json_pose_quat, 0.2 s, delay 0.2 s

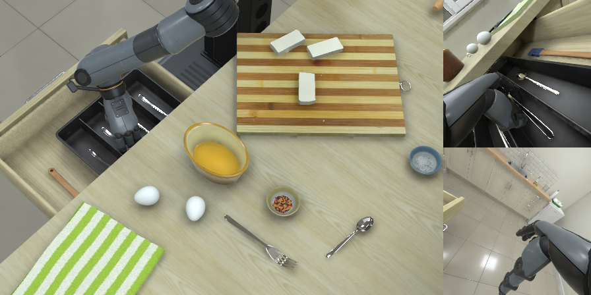R 530 -290 327, 0 0 -100, 98 -21 0, 96, tips 17 -13 122, 29 106 123, 6 107 125, -18 107 121. L 571 218 22, 1 4 -100, -38 -92 -4, 17, tips 17 -22 124, 25 -67 125, 6 -44 75, -13 -40 67. Camera 1085 1025 1576, -37 -34 -86, -67 74 0
{"right": {"position": [0.530, -0.290, 0.327], "rotation": [0.002, -0.777, -0.629, -0.002], "gripper": 0.096, "thumb": [0.017, -0.013, 0.122], "index": [0.029, 0.106, 0.123], "middle": [0.006, 0.107, 0.125], "ring": [-0.018, 0.107, 0.121]}, "left": {"position": [0.571, 0.218, 0.022], "rotation": [0.018, -0.981, 0.194, 0.000], "gripper": 0.017, "thumb": [0.017, -0.022, 0.124], "index": [0.025, -0.067, 0.125], "middle": [0.006, -0.044, 0.075], "ring": [-0.013, -0.040, 0.067]}}

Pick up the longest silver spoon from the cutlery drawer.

{"left": {"position": [0.571, 0.231, 0.021], "rotation": [0.018, -0.970, 0.242, 0.000], "gripper": 0.006, "thumb": [0.017, -0.029, 0.124], "index": [0.025, -0.057, 0.125], "middle": [0.006, -0.044, 0.074]}}
